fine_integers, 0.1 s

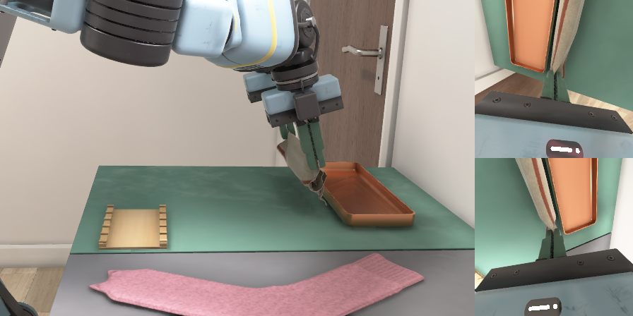R 607 -153 92, 29 0 -96, 96 -1 29, 3. L 600 56 91, 28 0 -96, -96 1 -28, 3. Base. Camera 385 -1066 339, 11 96 -26, 99 -10 4
60656,-15296,9230,20702,20603,3111,262,59995,5625,9084,-20592,20769,-2934,295,0,0,0

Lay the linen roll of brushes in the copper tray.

65387,-16214,8522,19914,20183,4178,140,64437,4649,8297,-20137,19939,-3905,165,-1,7,-1
